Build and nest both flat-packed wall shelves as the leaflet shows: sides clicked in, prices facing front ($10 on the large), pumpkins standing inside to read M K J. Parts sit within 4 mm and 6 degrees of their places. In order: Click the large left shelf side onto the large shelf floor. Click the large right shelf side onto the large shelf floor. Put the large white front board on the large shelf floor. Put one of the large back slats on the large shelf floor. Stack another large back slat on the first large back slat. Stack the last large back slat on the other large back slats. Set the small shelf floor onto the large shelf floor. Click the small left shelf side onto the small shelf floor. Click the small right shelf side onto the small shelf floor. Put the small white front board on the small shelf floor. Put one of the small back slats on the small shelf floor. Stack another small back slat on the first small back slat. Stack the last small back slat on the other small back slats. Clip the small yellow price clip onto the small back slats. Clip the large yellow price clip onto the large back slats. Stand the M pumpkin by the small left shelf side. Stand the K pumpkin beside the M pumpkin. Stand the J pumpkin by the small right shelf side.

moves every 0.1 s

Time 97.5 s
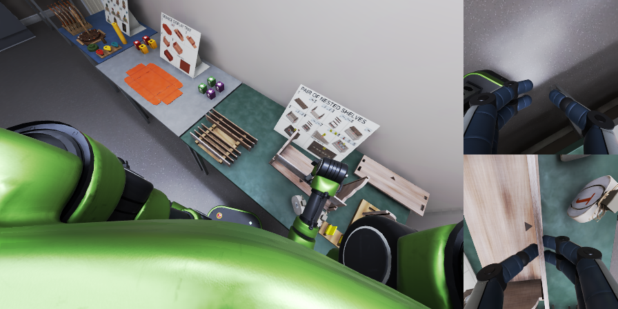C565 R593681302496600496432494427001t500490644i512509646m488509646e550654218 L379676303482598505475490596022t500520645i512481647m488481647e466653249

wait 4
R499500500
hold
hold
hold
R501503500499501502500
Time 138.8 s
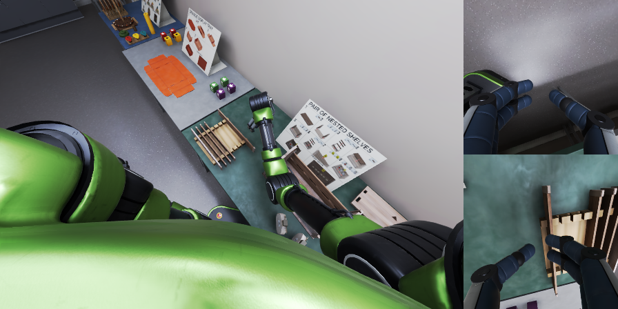C565 R529679374480598502419485443014t500484645i512515647m488515647e545642281 L379676303482598505475490596022t500520645i512481647m488481647e467653248

R446527538507499495500
R447528535505498495500
R453526528504497496500
R462522520503497497500
R476514511502498498500
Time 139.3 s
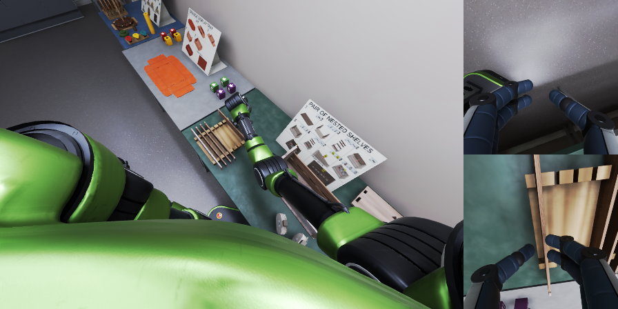C565 R509690388487599508420494440014t500484645i512515647m488515647e534631292 L379676303482598505475490596022t500520645i512481647m488481647e467653248

hold
hold
hold
hold
hold
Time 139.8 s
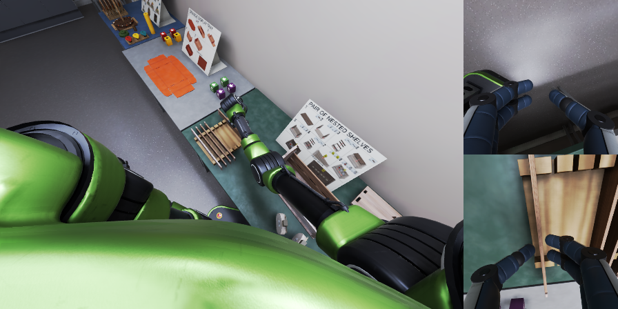C565 R506692389487599508421495439014t500484645i512515647m488515647e532629294 L379676303482598505475490596022t500520645i512481647m488481647e467653248

hold
hold
hold
R502499499
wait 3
R500509499500499500500
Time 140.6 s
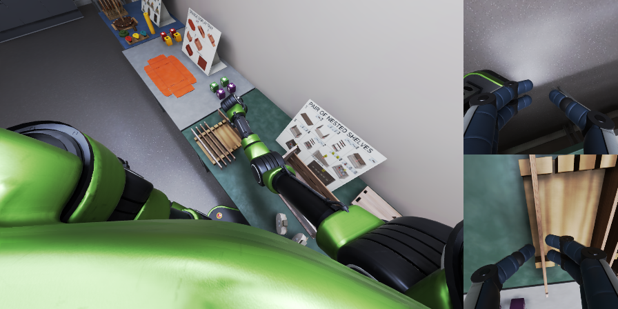C565 R507692389487599508421495439014t500484645i512515647m488515647e532629294 L379676303482598505475490596022t500520645i512481647m488481647e467653248

R499518498
R498523498
R499523498
R500521498
R500519498
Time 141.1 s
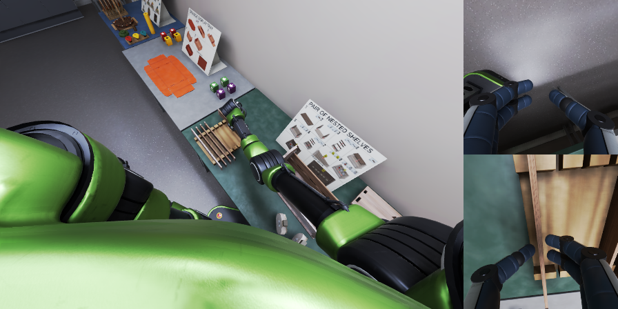C565 R506701389488599508421495439014t500484645i512515647m488515647e531627295 L379676303482598505475490596022t500520645i512481647m488481647e467653248

R501513498
hold
R501502499
Rt500504500i500495499m500496500
Ri500494499m500495500
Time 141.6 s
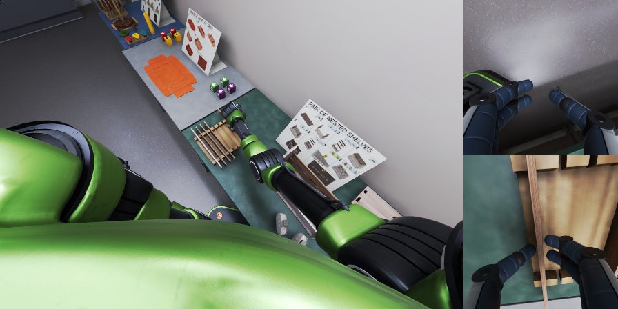C565 R506703389487599508421495439010t500486645i512512647m488514647e531626296 L379676303482598505475490596022t500520645i512481647m488481647e467653248

Rt500504500i500494500m500495500
Rt500504500i500495500m500495500
Rt500500501i500500499m500495500
Rt500499500i500500499m500495500
Rt500505497i500495498m500497498
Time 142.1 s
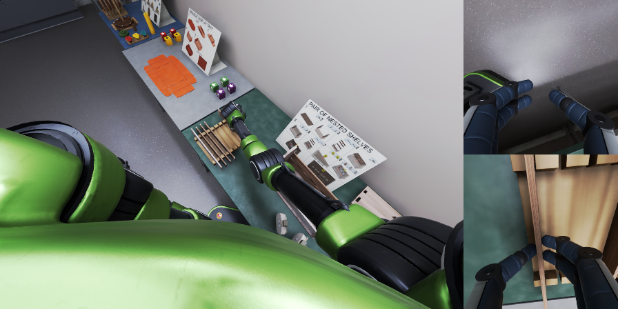C565 R506703389487599508421495439005t500487646i512510646m488508647e531626296 L379676303482598505475490596022t500520645i512481647m488481647e467653248

Rt500514493i500489496m500492495
Rt500521490i500484494m500487493
Rt500521490i500484493m500485493
hold
Rt500519490i500483492
hold
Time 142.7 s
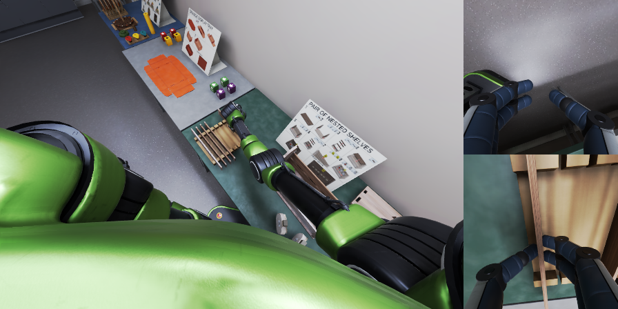C565 R506703389487599508421495439001t500490644i512508646m488508646e531626296 L379676303482598505475490596022t500520645i512481647m488481647e467653248

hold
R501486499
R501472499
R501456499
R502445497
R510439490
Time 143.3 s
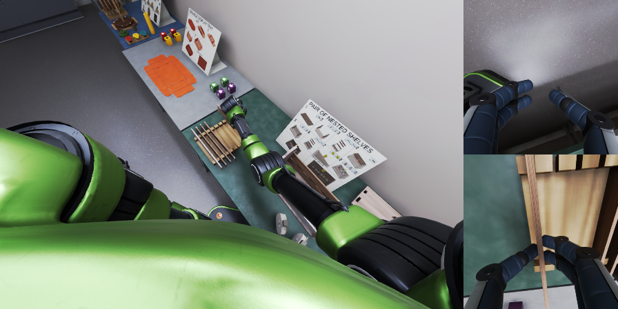C565 R506692389487599508421495439001t500490644i512508646m488508646e532629294 L379676303482598505475490596022t500520645i512481647m488481647e467653248

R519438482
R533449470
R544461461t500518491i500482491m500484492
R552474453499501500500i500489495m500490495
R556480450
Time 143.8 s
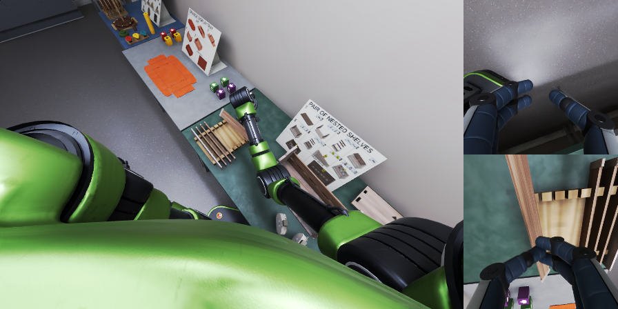C565 R519673378487599509421495439000t500498641i512502644m488502644e539639283 L380676303482598505475490596022t500520645i512481647m488481647e467653248

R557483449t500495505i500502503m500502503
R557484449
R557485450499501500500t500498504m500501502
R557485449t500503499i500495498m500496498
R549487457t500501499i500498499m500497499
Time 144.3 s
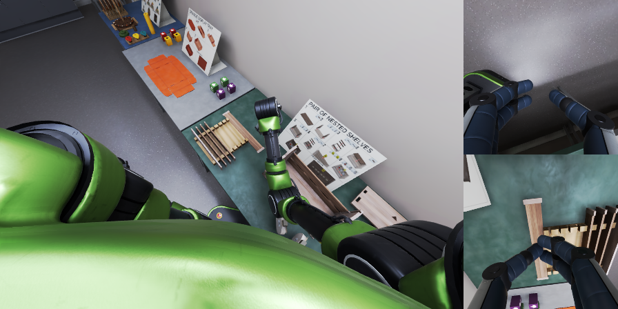C565 R541666359487599509420495440000t500495645i512504647m488504647e550649268 L379676303482598505475490596022t500520645i512481647m488481647e467653249

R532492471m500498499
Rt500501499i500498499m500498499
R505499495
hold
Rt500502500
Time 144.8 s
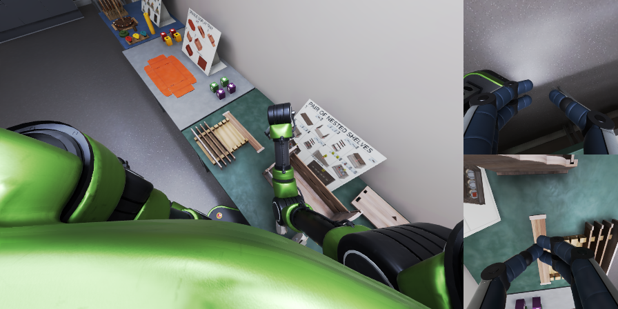C565 R549664352487599508420495440000t500495644i512503646m488503646e553651262 L379676303482598505475490596022t500520645i512481647m488481647e467653249

hold
R499503499
R494514500499500499500
R488528501499500498500
R481544502498500496500
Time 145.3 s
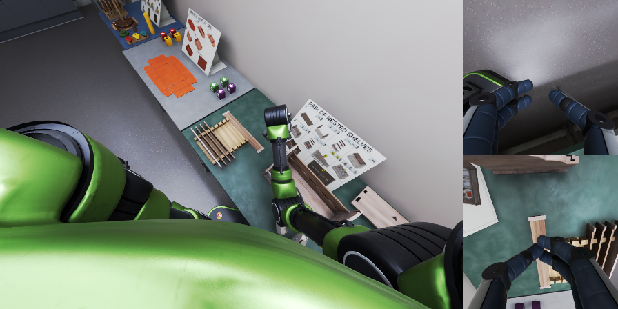C565 R547669352488599507420495440000t500495645i512503646m488504646e552651262 L379676303482598505475490596022t500520645i512481647m488481647e467653249

R476555503497500495500
R474562504497500494500
R473565504497499494500
R473565504497499495500
R474561503497499495500
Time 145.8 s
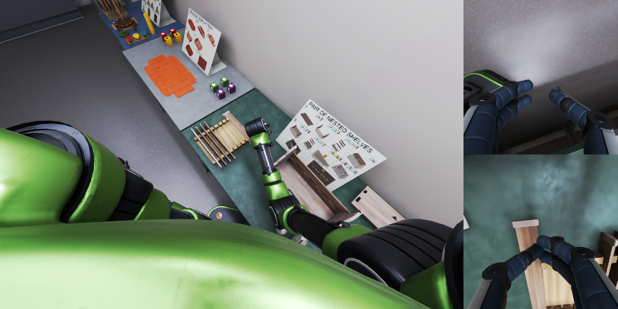C565 R536695354496600502420498440000t500495645i512503646m488504646e549651260 L379676303482598505475490596022t500520645i512481647m488481647e467653249

R479551503498500496500
R485542501499500497500
R491532500
R497525501
R503517504500500500500
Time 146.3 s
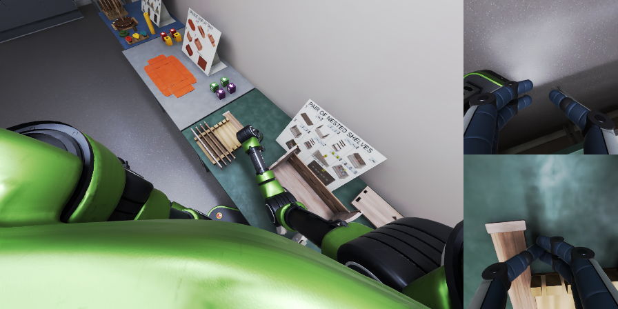C565 R531710355500600500420500440000t500495645i512503646m488504646e546650263 L379676303482598505475490596022t500520645i512481647m488481647e467653249

R509510506
R514505509
R516502510
R517500512
R517499512t500502499m500497499
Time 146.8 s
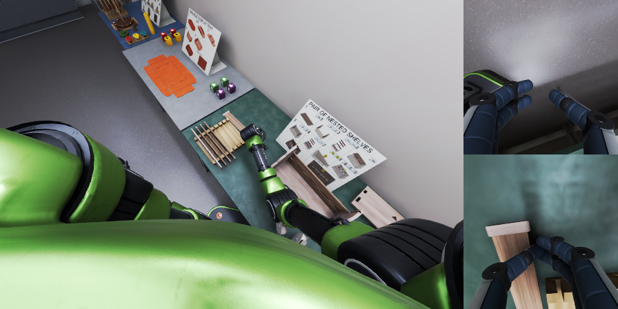C565 R537712360500600500420500440000t500495645i512503646m488504646e547649266 L379676303482598505475490596022t500520645i512481647m488481647e467653249

R517499512t500509496i500492497m500492497
R515497510t500515492i500487494m500487494
R510490506
R504480500t500511494i500491495m500491495
R498469494t500502498i500499498m500499498
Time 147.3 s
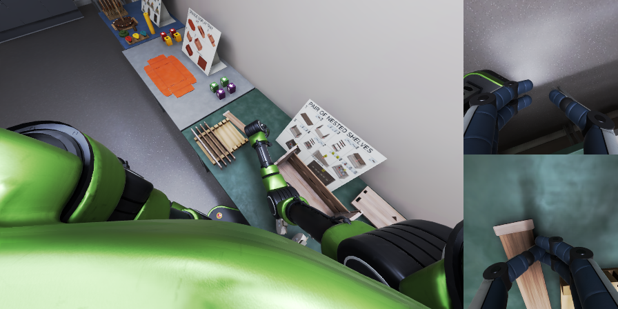C565 R541709362500600500420500440000t500497644i512502646m488502646e548648268 L379676303482598505475490596022t500520645i512481647m488481647e467653248

R495462489t500490501i500510500m500510500
R494460486t500484502i500516501m500516501
R495464486t500485502
R497475490
hold
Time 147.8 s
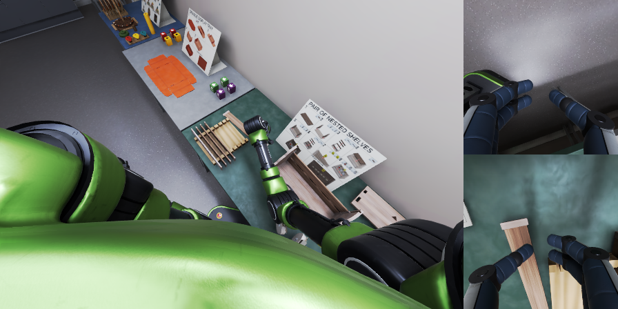C565 R539695358500600500420500440020t500481645i512517647m488518646e548650265 L379676303482598505475490596022t500520645i512481647m488481647e467653249

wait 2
R501499499
hold
Lt500505502i500495502m500496502
Lt500520505i500480505m500480505
Lt500537504i500464504m500463504
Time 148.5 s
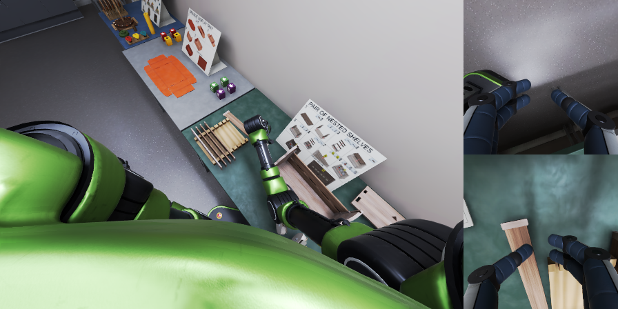C565 R539695358500600500420500440021t500480645i512518647m488518647e548650265 L379676303482598505475490596035t500527648i512474649m488475649e467653249

Lt500546498i500459499m500459499
Li500464495m500464495
Lt500520495m500478495
Li500489497
Lt500504499
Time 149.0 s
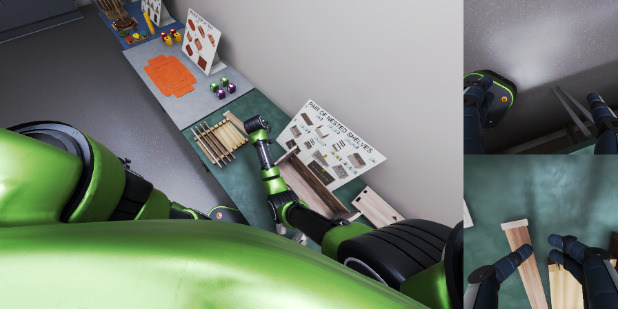C565 R539695358500600500420500440021t500480645i512518647m488518647e548650265 L379676303482598505475490596126t500574646i512428647m488428647e467653248

Lt500499500i500501500m500501500
R503492504499501502500 L506500506500503498500t500489500i500510500m500510500
R507482510498503505500 L515502515499506496500t500488500i500511500m500512500
R512468519497505510500 L526504528497511493500t500489499i500510499m500510499
R516456527495507514500 L536506539496515491500t500489499i500510499m500510499
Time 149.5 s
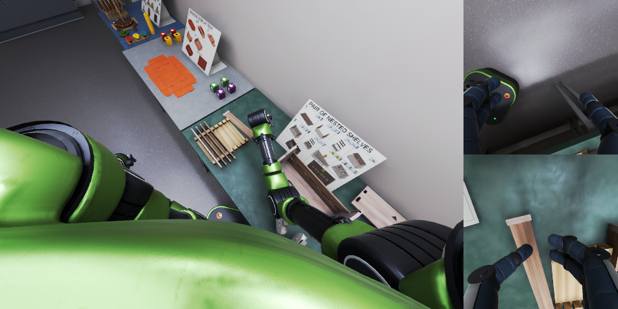C565 R541689362493600498418493443021t500480645i512518647m488518647e548648269 L385677309487599505481493598104t500561645i512440647m488440647e465654248

R520448532494508517500 L544507545495518489500t500488500i500511500m500511500
R522444535493508518500 L550507547495519489500t500487500i500512500m500512500
R522442535493508518500 L553507547494520489500t500487496i500512498m500512498
R522442535493509518500 L555508546494520489500t500487492i500512494m500512494
R522441534493509518500 L556508546494519490500t500487487i500513488m500513488
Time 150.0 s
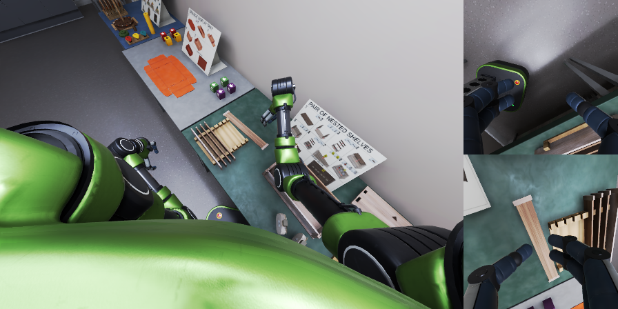C565 R548667376469594491417468454021t500480645i512518647m488518647e554637289 L405680327502600497508503600064t500540640i512459643m488459643e456655249

R523442534493509518500 L557508545495518490500t500495493i500506493m500506493
R523442535493509518500 L557508544495516491500t500496493i500504493m500504493
R523442535493509518500 L557508544496515492500t500499500i500501500m500500499
R522442534493509518500 L558509544496514493500t500492498i500506499m500506499
R522443533494509518500 L559509543497514494500t500499500i500501500m500501500
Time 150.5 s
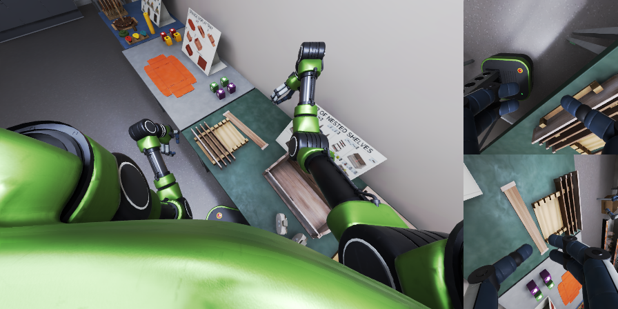C565 R556644390445582487423444469021t500480645i512518647m488518647e564617308 L427684345511599488530508595047t500532633i512467636m488467635e448655258

R520448530495508516500 L559509542497513495500t500493497i500505498m500505498
R517456525495507514500 L560508541498512496500t500489495i500508497m500508497
R511469517497505510500 L561508540498511496500t500487494i500510497m500510497
R506482508 L562507538499511497500t500507501i500496498m500496498
L563507536500511498500t500512503
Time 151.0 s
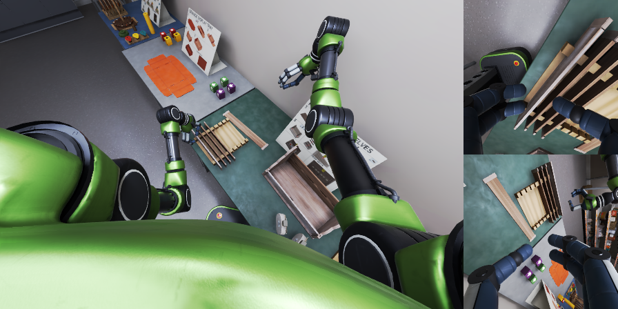C565 R561630398432572487431431478021t500480645i512518647m488518647e572597318 L451688361512598482546510588037t500526629i512472632m488472632e446654271

R501497499 L564507534501510499500
L565507532501510501500
L567507531502510502500m500499500
L568507529503510502500
L568507526504509503500
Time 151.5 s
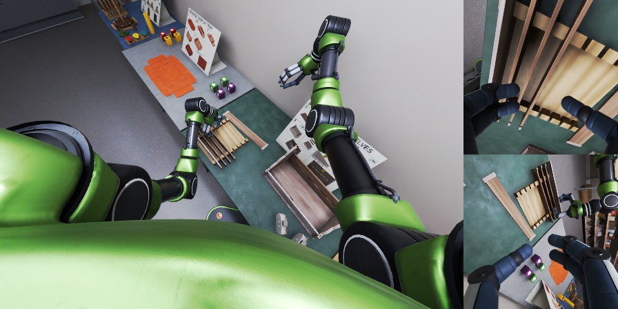C565 R561629399432572488431431478021t500480645i512518647m488518647e572597318 L478691374508598482558511581050t500534631i512467632m488467632e452651284

L568508524505509503500
L569510522506509503500
L569511520507509503500
L569512518508508502500
L569513515509508501500
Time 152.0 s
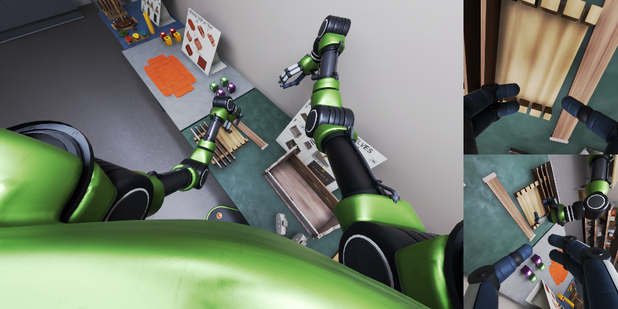C565 R561629398432572488431431478021t500480645i512518647m488518647e572597318 L505696383501599489567508574050t500534631i512467632m488467632e462646294

L569513512510507501500
L562512509509507500500
L553510506508506500500
L536507504506504500500
hold
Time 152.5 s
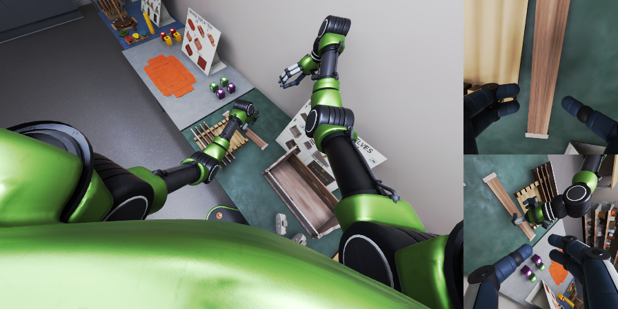C565 R561629398431572488431431478021t500480645i512518647m488518647e572597318 L527700387499600499573501569050t500534631i512467632m488467632e472642299

L507501500
hold
hold
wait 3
R498499498 L499499499
L498499499
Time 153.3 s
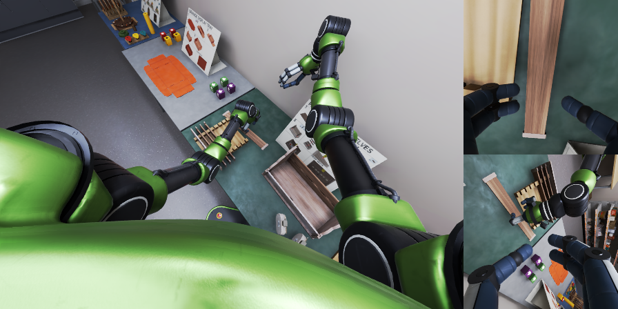C565 R561629398431572488431431478021t500480645i512518647m488518647e572597318 L528700387500600500573500568050t500534631i512467632m488467632e473641299

hold
hold
hold
L499508499
L500517498
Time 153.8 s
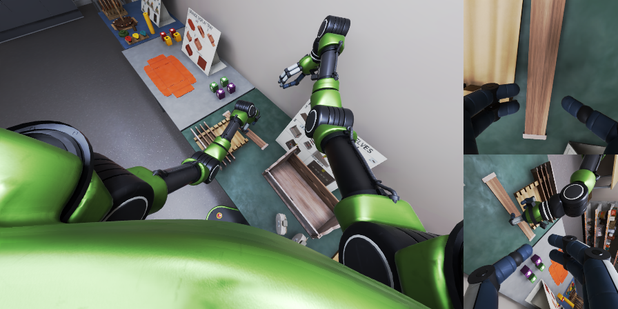C565 R561629398431572488431431478021t500480645i512518647m488518647e572597318 L528702387500600500573500568050t500534631i512467632m488467632e473641299

L499525498
L500528498500501499500
L499525498
L499521498
L499516499
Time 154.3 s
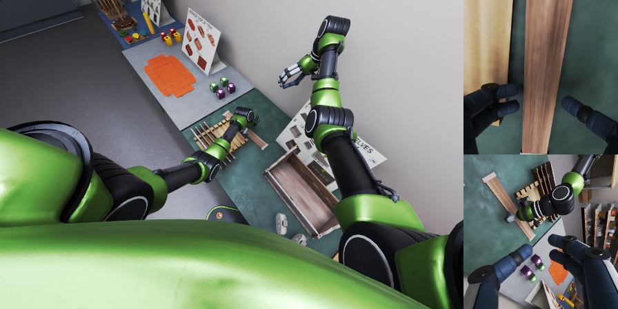C565 R561629398431572488431431478021t500480645i512518647m488518647e572597318 L528712387500600500574500568050t500534631i512467632m488467632e473641300

L499513499
L500508499
hold
hold
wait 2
L499500499t500495499i500505499m500505499
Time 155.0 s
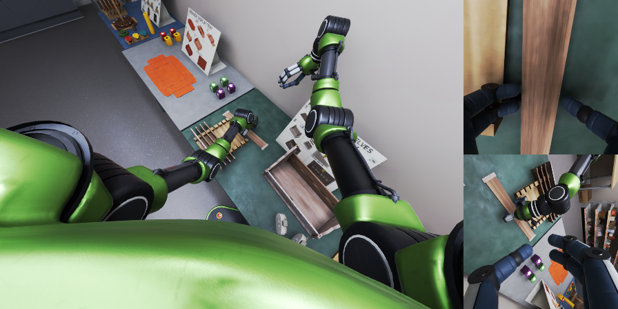C565 R561629398431572488431431478021t500480645i512518647m488518647e572597318 L528715387500600500574500568050t500534631i512467632m488467632e473640301

hold
L499500499t500496499i500504499
Lt500494499i500505499m500506499
Lt500494499i500506499
Li500501500m500501500
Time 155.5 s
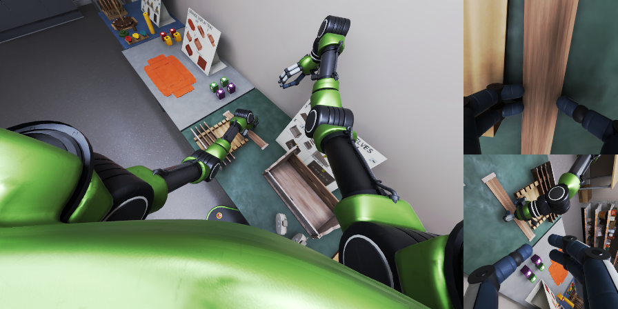C565 R561629398431572488431431478021t500480645i512518647m488518647e572597318 L528715387500600500574500568036t500526630i512473631m488473631e473640301

Lt500495500
Lt500498499i500502499m500502499
Lt500497498i500505498m500505498
hold
hold
Lm500504499
L500500499
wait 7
L499497499
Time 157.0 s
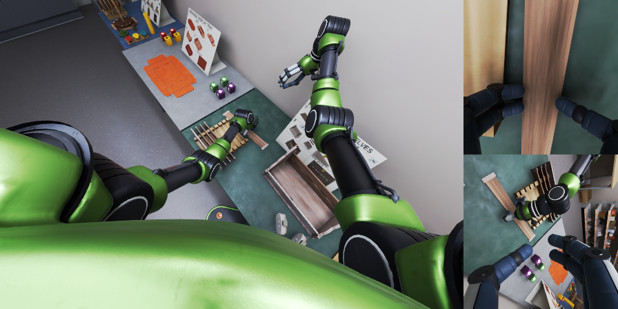C565 R561629398431572488431431478021t500480645i512518647m488518647e572597318 L528715387500600500573500568036t500526629i512473631m488473631e473640301

L499493499
L499490499
L500487499
L500486499
L500485499
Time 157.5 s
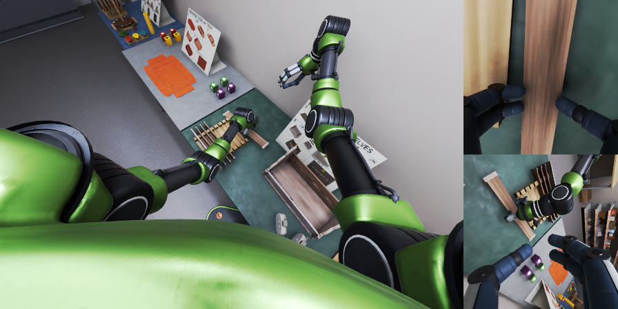C565 R561629398431572488431431478021t500480645i512518647m488518647e572597318 L528711387500600500573500568035t500526629i512475630m488473631e473641300

L499481500
L499479499
L499482500
hold
hold
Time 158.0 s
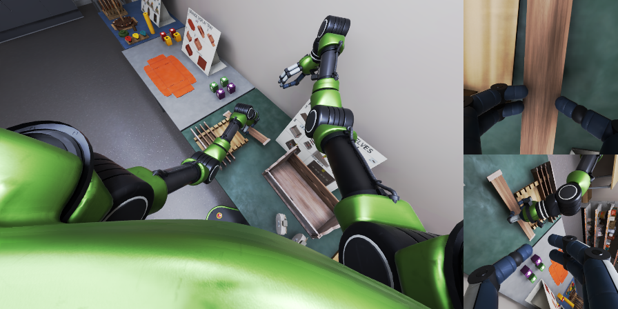C565 R561629398431572488431431478021t500480645i512518647m488518647e572597318 L528705387500600500574500568034t500526629i512477629m488473631e472641299

L500498499
hold
hold
L500505499
L499511499
L499516499
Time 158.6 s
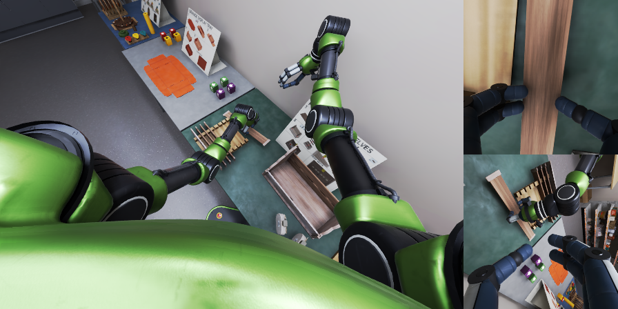C565 R561629398431572488431431478021t500480645i512518647m488518647e572597318 L528707387500600500574500568034t500526629i512477629m488473631e473641299

L499517499
L499516499
L499514499
L499512499
L500510499t500497500m500505498
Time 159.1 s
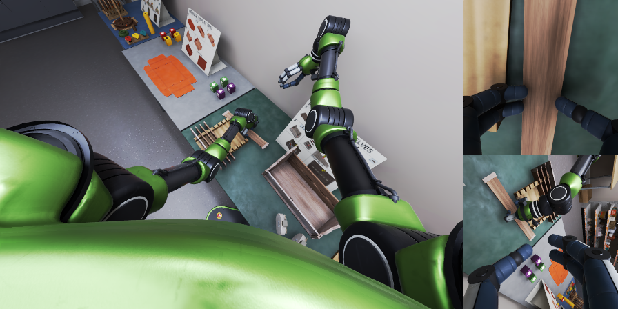C565 R561629398431572488431431478021t500480645i512518647m488518647e572597318 L528714387500600500574500568034t500526629i512477629m488473631e473641300

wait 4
Lt500498499m500503499
Lt500499500m500500501
Lt500502500i500498500m500498500
Lt500503500i500497500m500497500
Lt500505500i500495500m500495499
